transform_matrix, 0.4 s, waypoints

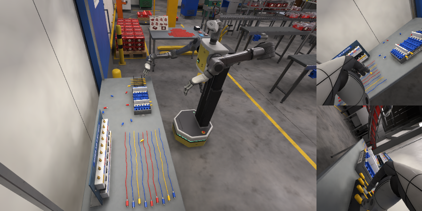R 683 -208 76, 48 30 -82, -1 94 34, 9, tips 16 32 134, 16 69 135, 7 47 80, -11 43 71. L 405 539 403, 0 0 -100, -100 0 0, 104, tips 9 10 133, 25 -112 135, 6 -113 135, -11 -113 131. Base. Camera 834 1368 1066, -16 -72 -68, -99 16 5
right matrix: -0.878 -0.007 0.479 0.683 0.157 0.941 0.301 -0.208 -0.453 0.340 -0.824 0.076; gripper: 0.009; thumb: 0.016 0.032 0.134; index: 0.016 0.069 0.135; middle: 0.007 0.047 0.080; ring: -0.011 0.043 0.071
left matrix: 0.001 -1.000 0.001 0.405 -1.000 -0.001 -0.003 0.539 0.003 -0.001 -1.000 0.403; gripper: 0.104; thumb: 0.009 0.010 0.133; index: 0.025 -0.112 0.135; middle: 0.006 -0.113 0.135; ring: -0.011 -0.113 0.131
base: 0.000 0.000 0.000

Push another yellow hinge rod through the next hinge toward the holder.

right matrix: -0.876 -0.007 0.482 0.683 0.157 0.941 0.299 -0.208 -0.456 0.337 -0.824 0.069; index: 0.016 0.069 0.136
left matrix: 0.001 -1.000 0.000 0.405 -1.000 -0.001 -0.003 0.539 0.003 0.000 -1.000 0.403
